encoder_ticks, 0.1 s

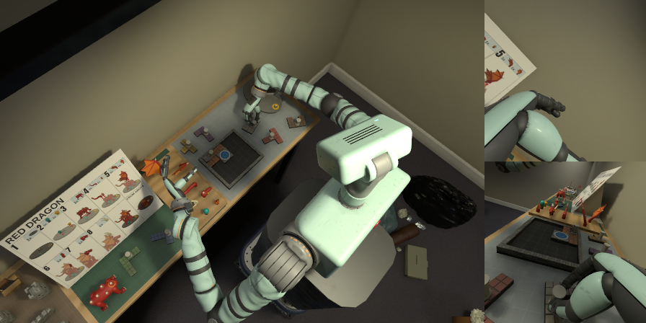R joints 50 35 -30 59 128 -107 -15, 501 -184 33, -45 13 -88, 28 96 0, 5, tips 13 25 105, 13 50 105, 5 36 62. L joints 5 39 0 125 67 -25 86, 479 207 266, 37 -92 12, -93 -36 2, 81, tips 13 10 103, 18 -89 104, 3 -89 105. Torso joints 255. Base. Camera 88 426 1265, 24 -33 -91, -72 -69 6
2612,2444,1712,2716,3499,830,1876,5,13,25,105,13,50,105,5,36,62,2104,2488,2045,3474,2809,1765,3026,81,13,10,103,18,-89,104,3,-89,105,255,0,0,2048

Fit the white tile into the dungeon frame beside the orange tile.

2612,2444,1712,2716,3499,830,1876,0,14,38,101,15,42,102,5,36,59,2104,2488,2045,3474,2808,1765,3026,81,13,10,103,18,-89,104,3,-89,105,255,0,0,2048
